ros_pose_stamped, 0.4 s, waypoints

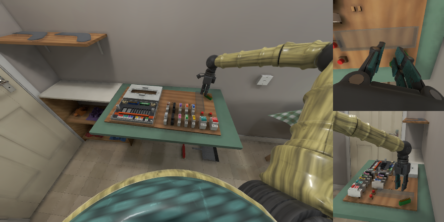R 776 -463 99, 0 0 -100, 77 -64 0, 28. Base. Head -12 46. Camera 129 -17 627, 68 -14 -72, -21 -98 0
pose: {position: {x: 0.7756, y: -0.4631, z: 0.0990}, orientation: {x: 0.906, y: 0.423, z: -0.001, w: 0.001}}
gripper: {position: 0.0283}
base: {forward: 0.0000, left: 0.0000, turn_left: 0.000}
head: {pan: -0.209, tilt: 0.802}

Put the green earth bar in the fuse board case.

pose: {position: {x: 0.7888, y: -0.5209, z: 0.0927}, orientation: {x: 0.983, y: 0.184, z: 0.000, w: 0.000}}
base: {forward: 0.0001, left: 0.0000, turn_left: 0.000}
